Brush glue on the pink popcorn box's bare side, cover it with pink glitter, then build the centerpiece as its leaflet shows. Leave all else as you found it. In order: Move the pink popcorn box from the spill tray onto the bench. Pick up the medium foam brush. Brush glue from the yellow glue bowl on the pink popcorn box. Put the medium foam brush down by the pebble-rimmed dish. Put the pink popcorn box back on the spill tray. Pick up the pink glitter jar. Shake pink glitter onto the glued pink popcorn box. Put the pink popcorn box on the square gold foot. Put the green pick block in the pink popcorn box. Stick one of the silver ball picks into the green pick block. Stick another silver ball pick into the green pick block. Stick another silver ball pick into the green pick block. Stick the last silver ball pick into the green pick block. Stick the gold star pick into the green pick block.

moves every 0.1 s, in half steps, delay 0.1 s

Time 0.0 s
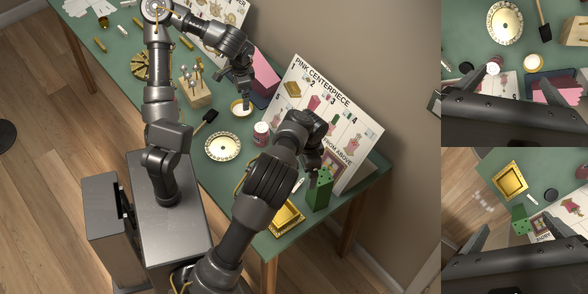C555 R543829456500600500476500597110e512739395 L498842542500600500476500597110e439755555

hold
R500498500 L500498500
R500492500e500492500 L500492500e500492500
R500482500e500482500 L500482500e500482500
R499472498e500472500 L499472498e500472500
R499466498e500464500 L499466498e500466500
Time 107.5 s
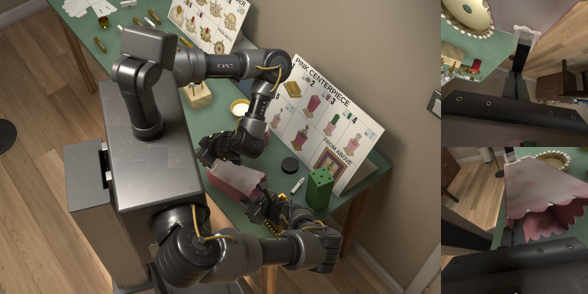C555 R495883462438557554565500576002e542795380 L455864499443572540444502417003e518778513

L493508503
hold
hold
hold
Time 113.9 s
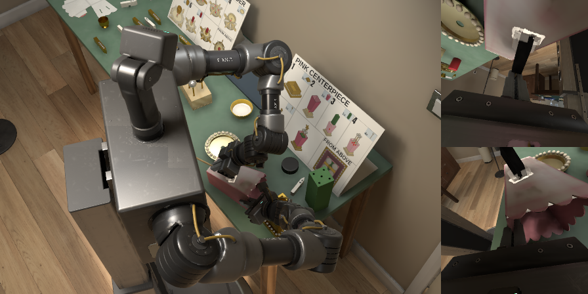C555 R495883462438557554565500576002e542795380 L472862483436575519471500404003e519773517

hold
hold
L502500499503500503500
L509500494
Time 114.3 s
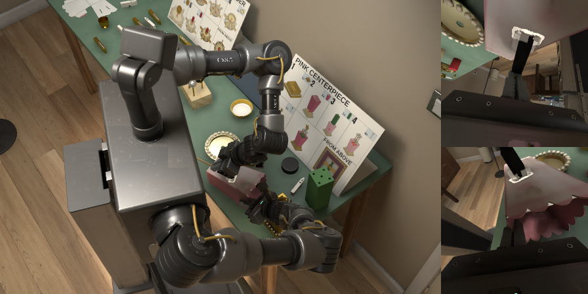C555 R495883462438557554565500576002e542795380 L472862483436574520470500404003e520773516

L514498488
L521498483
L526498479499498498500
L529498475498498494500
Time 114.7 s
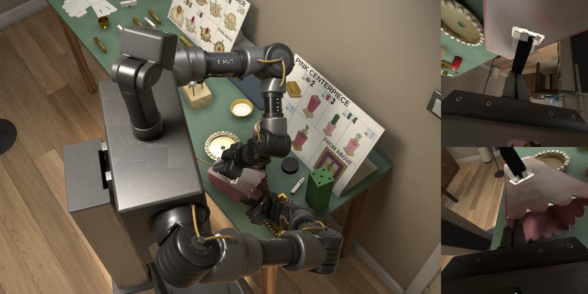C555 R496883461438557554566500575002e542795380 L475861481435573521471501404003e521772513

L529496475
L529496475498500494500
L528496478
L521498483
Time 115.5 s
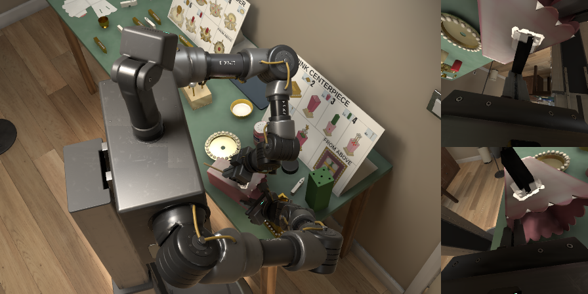C555 R496883462438557554566500575002e542795380 L482860475437575520471501404003e523770509

hold
hold
L502488510499504498500e507476501
L505478524498510494500e512456504
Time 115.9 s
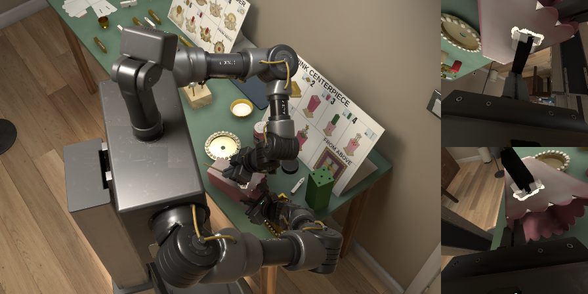C555 R495883462438556554565500576002e542795380 L482860476439576520471501404003e524769509

L514486546497520488500e509458511
L520506561498526484500e502474516
L522524554499524487500
L518530534501516491500
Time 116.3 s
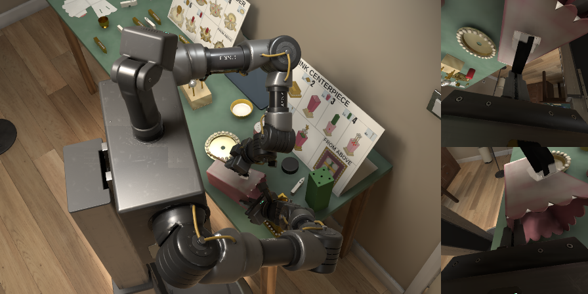C555 R495883462438557554565500576002e542795380 L486860486449582527457503410003e525763512

L510520513500508496500
hold
hold
hold
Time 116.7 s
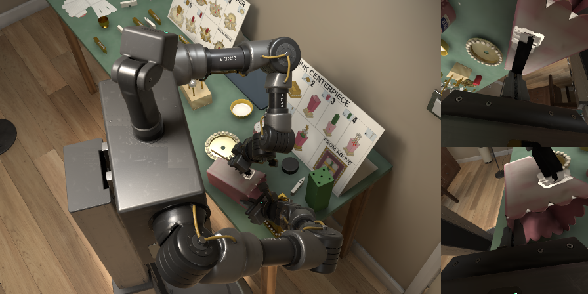C555 R495883462438556554565500576002e542795380 L487863487452583529453504412003e525764511

hold
L502500499
L505500496499498498500
L510500492
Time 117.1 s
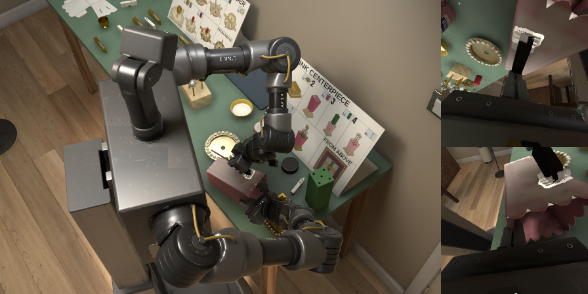C555 R495883462438557554565500576002e542795380 L487863487452583529454504411003e525764511

L515500490
L521500487499500498500
L526498483
L529496482
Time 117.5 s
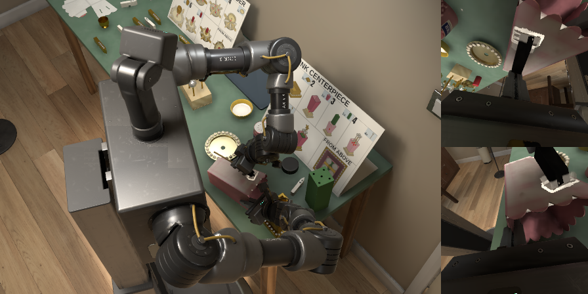C555 R496883462438556555566500575002e542795380 L491862485453584528454504411003e525763509

L529496482499500498500
L520498485
L510500492
hold
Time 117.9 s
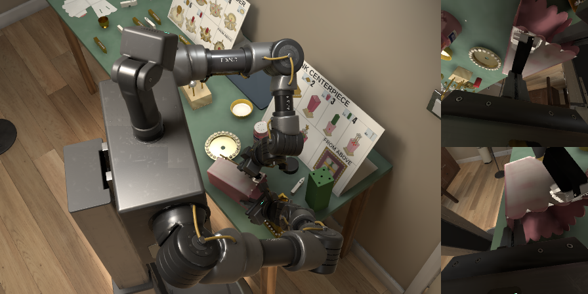C555 R496883462438556554566500575002e542795380 L495862482453584528455504411003e527762507

L502500499
hold
L498496501
L490474508
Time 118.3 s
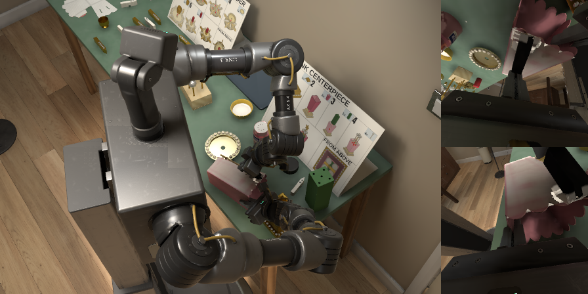C555 R495883462438556554565500576002e542795380 L495861482453584528454504411003e527761507

L483448518499496498500
L490442539499480492500
L502456558497462486500
L516478571496448484500
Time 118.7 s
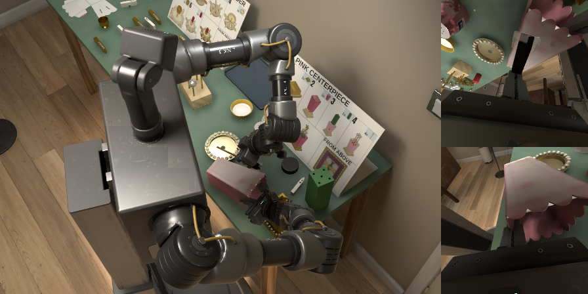C555 R495883461437556554565500576002e542795380 L494852489455587521467505406003e523753521

L522496575495440483500
L522504575494436485500
L517504573493436488500
L514504572492436490500e386504609
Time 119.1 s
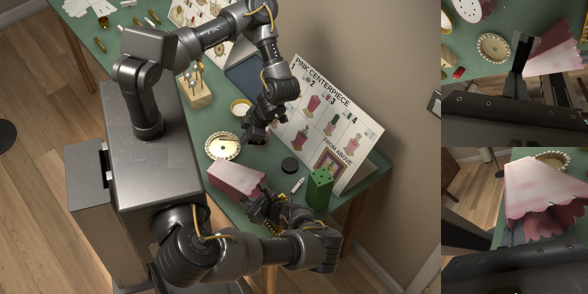C555 R495883462438557554565500576002e542795380 L498851504460592498510503401003e505748547

L510504573493436492500
L506504573492436497500
L505504571489436500500
L504504568488436503500
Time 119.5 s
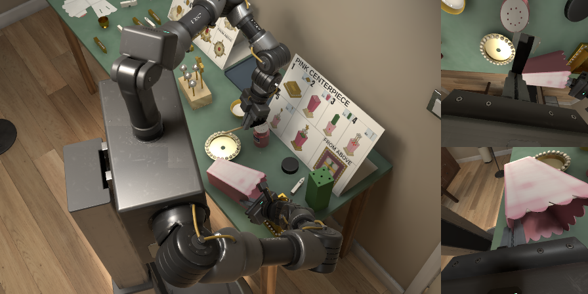C555 R495883462438557554565500576002e542795380 L500852519469592476554496416003e483749564

L501504566487436505500
L500504565484436509500
L498504564483438511500
L496504560482440514500
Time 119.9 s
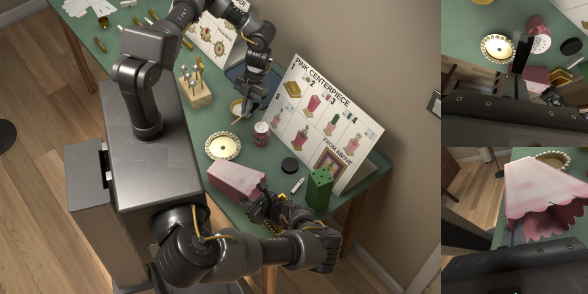C555 R495883462438557554565500576002e542795380 L500853532479586454585493448003e467751570

L498504559481440516500
L497504557478442520500
L498508555477446522500
L497528546480454521500
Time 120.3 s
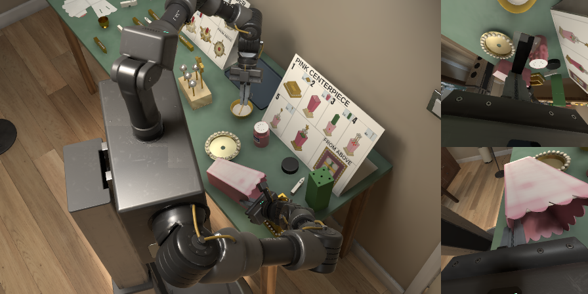C555 R495883462438557554565500576002e542795380 L499854544491576435599501487003e462756571

L499550535485464517500
L499562520491480510500
L500556506
L500536500
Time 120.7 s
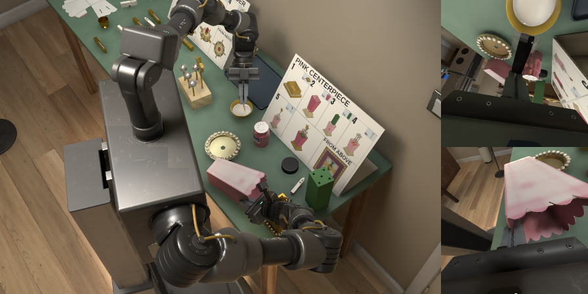C555 R495883462438557554565500576002e542795380 L499865550496570429600509504003e467766567

hold
hold
hold
L500524500496498500500
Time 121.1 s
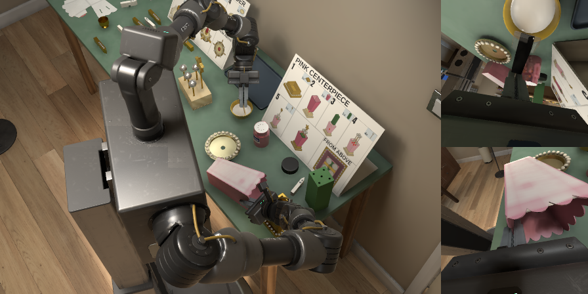C555 R495883462438557554565500576002e542795380 L499867549497570429600509504003e468767566

L498546501491498499500
L497554503
L500544506497500499500e519544473
L498538505
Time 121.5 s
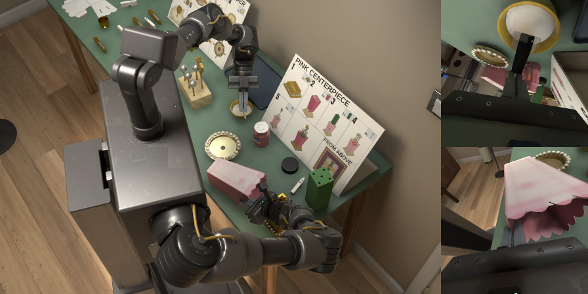C555 R495883462438557554565500576002e542795380 L499875550497567426600509504003e472775561

L498532505
L499522503
hold
L501500497
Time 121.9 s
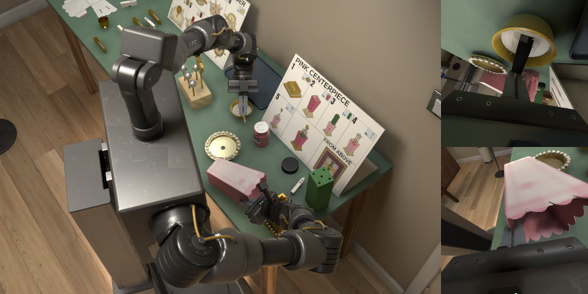C555 R495883462438557554565500576002e542795380 L498880551497567426600509504003e475782557

L501498493
L501498493
L500500494
L499500498
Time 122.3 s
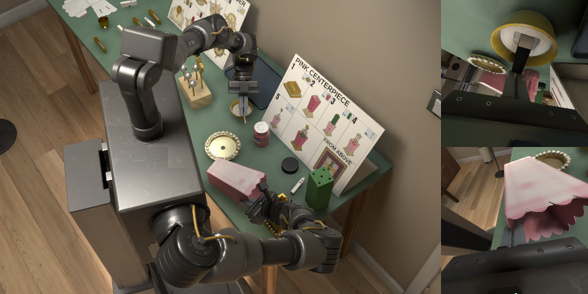C555 R495883462438557554565500576002e542795380 L499880550497567426600508504003e475782558

L499500503
L499500507
L499500507
L499500507
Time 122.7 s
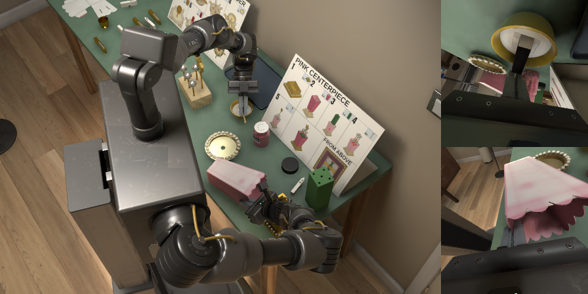C555 R495883462438557554565500576002e542795380 L499880551497567426600508504003e475782557

L500496504
L501474497
L502450488
L500438485
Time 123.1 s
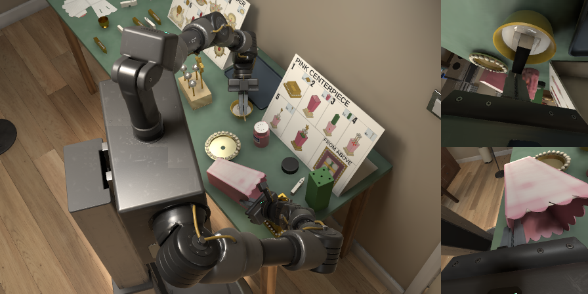C555 R495883462437556554565500576002e542795380 L499876550498567426600508504003e473777561

L500442485
L501462491
hold
hold
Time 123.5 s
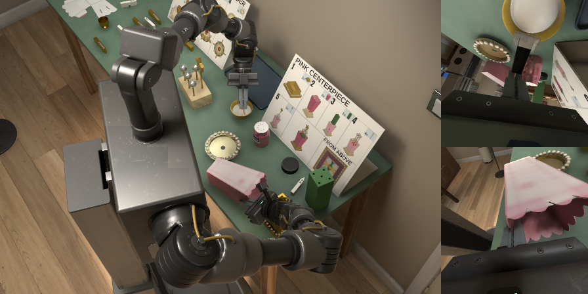C555 R495883462438557554565500576002e542795380 L499868548498567426600508504003e469770565

hold
hold
hold
hold
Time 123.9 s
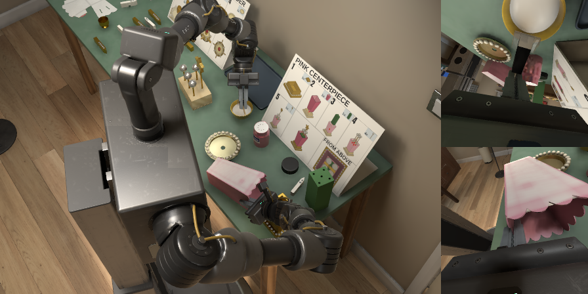C555 R495883462438557554565500576002e542795380 L499868548497567426600508504003e469770565

hold
hold
L500470500
L498440496500502500500
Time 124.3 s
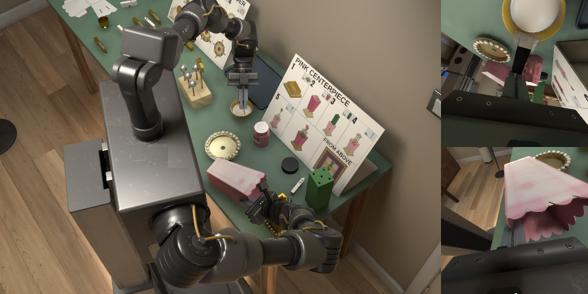C555 R495883462438557554565500576002e542795380 L499866548497567426600509504003e468768566

L492424481505514496500
L484430461511528489500
L476456441516544485500
L471484428517554484500
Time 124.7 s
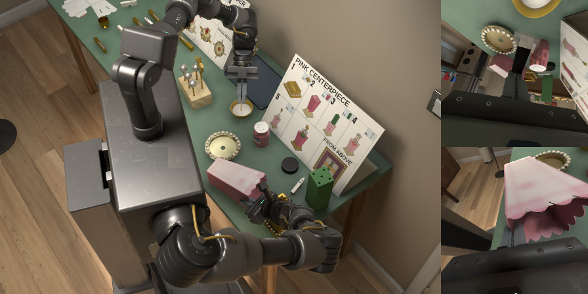C555 R495883462438557554565500576002e542795380 L496853542490573432599502487003e460756571

L470500421518560486500
L470500421516562487500
L469498418513562488500e543490489
L466500417511562491500e562494482
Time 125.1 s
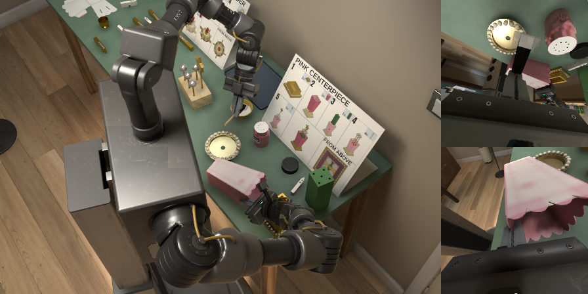C555 R495883462437556554565500576002e542795380 L490853525471581450584497446003e465753570

L468498416509564494500e573504473
L467498414507564497500e586510463
L466498410504564500500
L461498408503564503500
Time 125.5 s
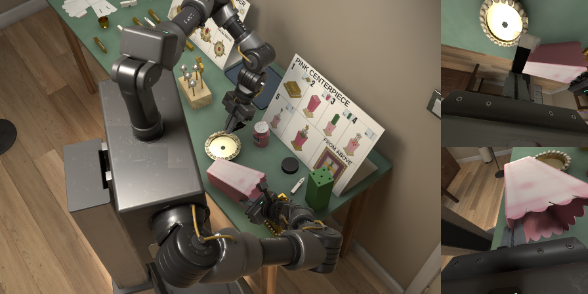C555 R495883462438557554565500576002e542795380 L483853508455585471552499415003e483755563

L455496406500564506500
L452498403499564509500
L446502405498562512500
L449508413497556514500
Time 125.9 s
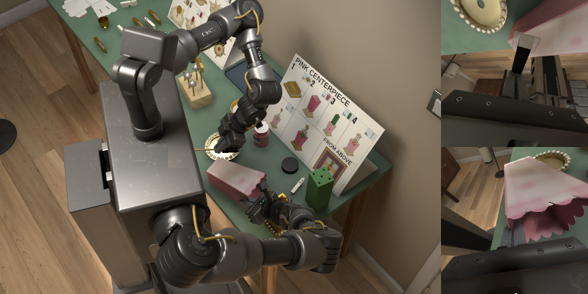C555 R495883462438557554565500576002e542795380 L473853488443582495509500400003e506763543

L467524436497538510500
L492542460498520505500
L508552477e512534456
L514548486
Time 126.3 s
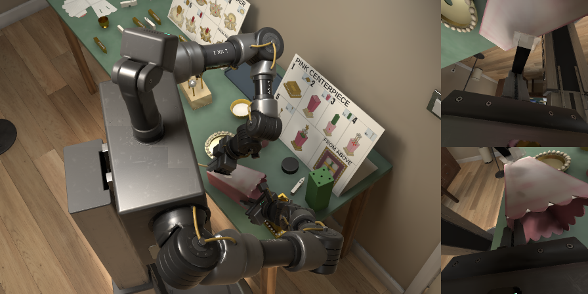C555 R495883461438557554565500576002e542795380 L470860478439579505490499400003e515773526

L510528494
L504510498
L502502499
hold
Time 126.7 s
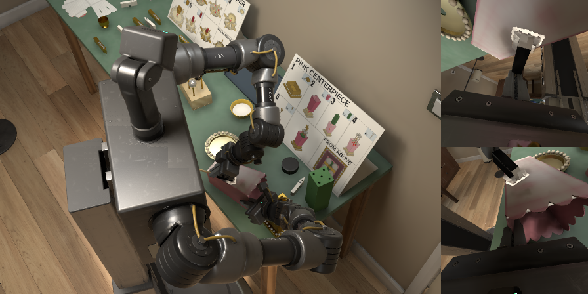C555 R496883462438557554566500576002e542795380 L471864477439579505491499400003e515775524

hold
L504502498
L507502495
L511500491502500499500
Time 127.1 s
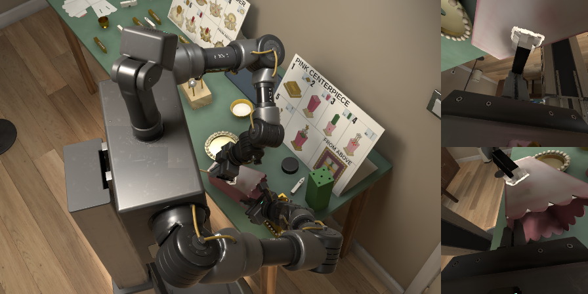C555 R496883462438557554566500575002e542795380 L471864477439579505491499400003e515775524

L518498486501500497500
L523498482500500494500
L523498482498500494500
L522498480498500494500
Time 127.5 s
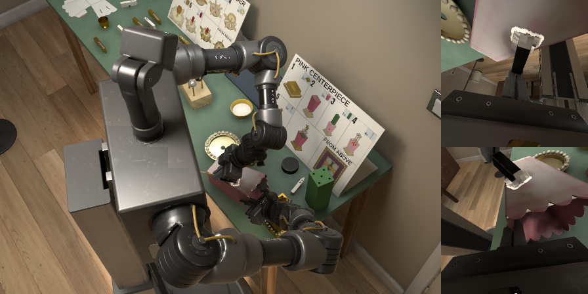C555 R496883461438557554566500576002e542795380 L475864474441581505491500400003e517774521

L524496479499500492500
L524496479499500492500
L522496480500500494500
L522498480500500494500
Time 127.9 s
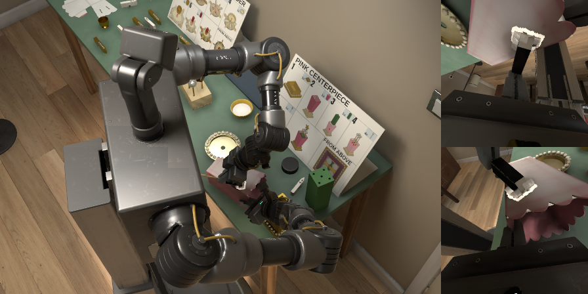C555 R495883462437556554565500576002e542795380 L479863470446584504491499400003e519773518

L522500480500500494500
L522500480500498494500
L522502480499498492500
L517502484500500494500
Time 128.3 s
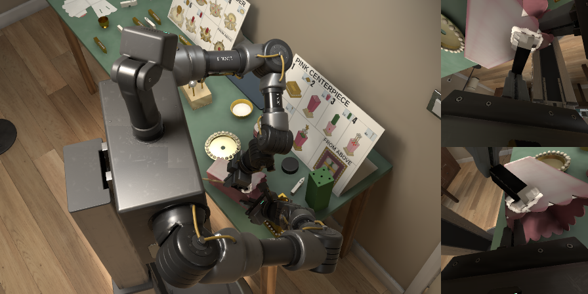C555 R496883462438556554565500576002e542795380 L484863466450586504492500400003e520772516

hold
L505500496
hold
hold
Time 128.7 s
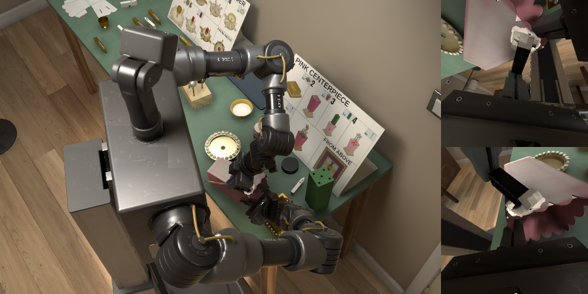C555 R496883461438556554566500576002e542795380 L485863465451587504492500400003e521772514

L499488520502510499500
L501478545504522500500
L504486580507540501500
L510502599510550503500e513470490
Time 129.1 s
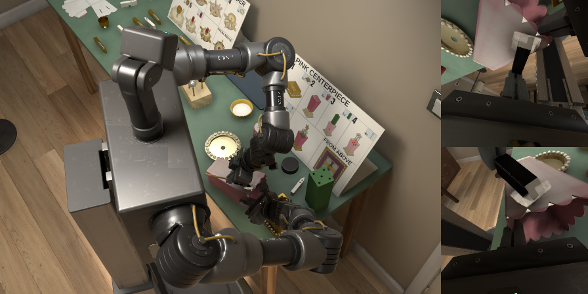C555 R495883462438557554565500576002e542795380 L485860474452587513477502403003e522768515

L512518588510546503500e517474478
L512526558507532501500e514488475
L507518527503516501500
L502506510500506500500
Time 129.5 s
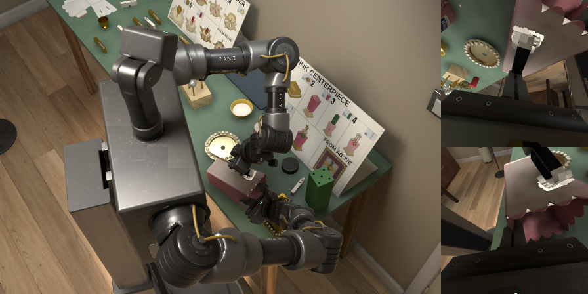C555 R495883462438557554565500576002e542795380 L488864487456585528454506411003e524765512

hold
L500502500
hold
L501500497
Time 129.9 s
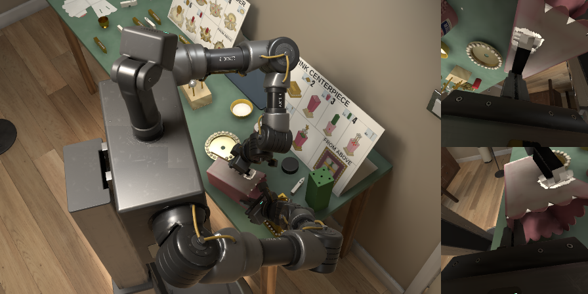C555 R495883462438557554565500576002e542795380 L488864487456585528454506411003e524765512

L504500494503500501500
L511500491
L516498487
L521498483497500499500
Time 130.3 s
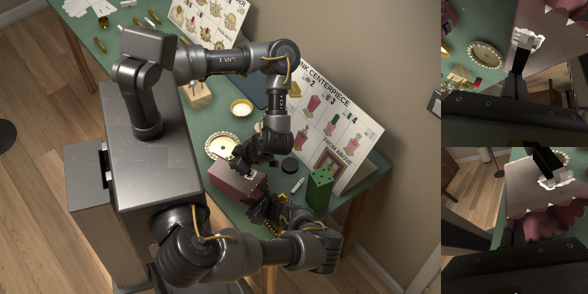C555 R496883461438557555566500575002e542795379 L489864486456585530454507411003e525765510

L526498483497500497500
L526498483
L527496482498500496500
L522496485
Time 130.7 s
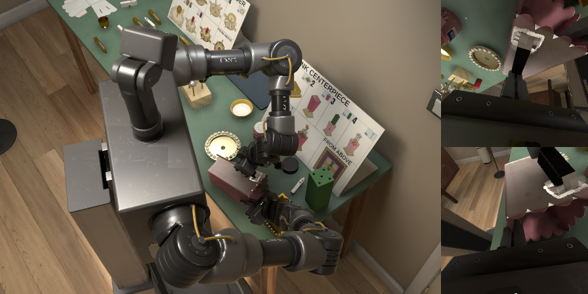C555 R496883462438556555566500575002e542796379 L494863483457586529454507411003e526763508

L513498490
hold
hold
hold
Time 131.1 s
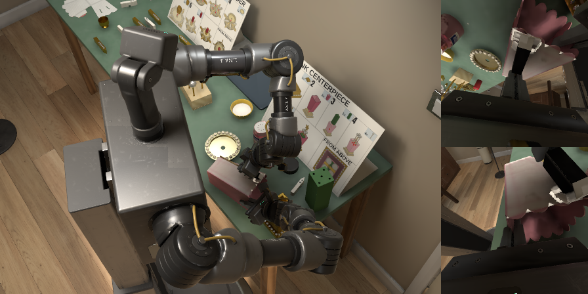C555 R496883462438556554566500575002e542795380 L495863482457586529454507411003e526763507

R498500501498498501540 L493470505
R498500501498498501540 L486442514499498498500
R500500500500500500540 L487440542501486493500
R500500500500500500529 L490460571504472488500
